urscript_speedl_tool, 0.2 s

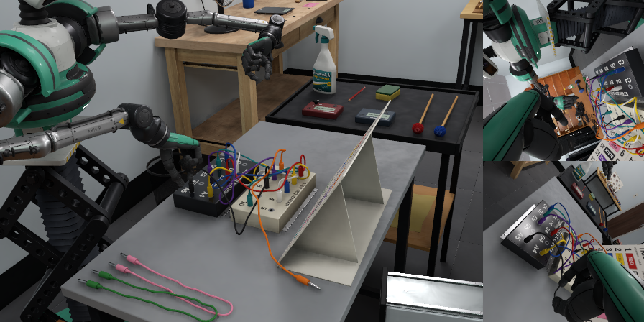R -174 584 1057, 16 98 -12, 56 1 83, 8, tips 15 30 124, 16 63 126, 6 43 74, -10 40 66, -21 39 60. L 25 475 1450, 24 43 -87, 96 1 27, 8, tips 15 -30 124, 15 -63 125, 6 -43 74, -10 -40 66, -22 -39 59. Base. Camera 1550, -3 46 89, 100 7 0

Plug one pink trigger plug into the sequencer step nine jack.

speedl(in_tool([0.049, -0.203, 0.083, -0.04, 0.33, 0.01]), a=5) # right
rq_move(234) # right
set_thumb([0.000, 0.000, 0.000]) # right
set_index([0.000, 0.000, 0.000]) # right
set_middle([0.000, 0.000, 0.000]) # right
set_ring([0.000, 0.000, 0.000]) # right
set_little([0.000, 0.000, 0.000]) # right
speedl(in_tool([0.000, 0.000, 0.000, 0.00, 0.00, 0.00]), a=5) # left
rq_move(232) # left
set_thumb([0.000, 0.000, 0.000]) # left
set_index([0.000, 0.000, 0.000]) # left
set_middle([0.000, 0.000, 0.000]) # left
set_ring([0.000, 0.000, 0.000]) # left
set_little([0.000, 0.000, 0.000]) # left
set_base([0.000, 0.000, 0.00])
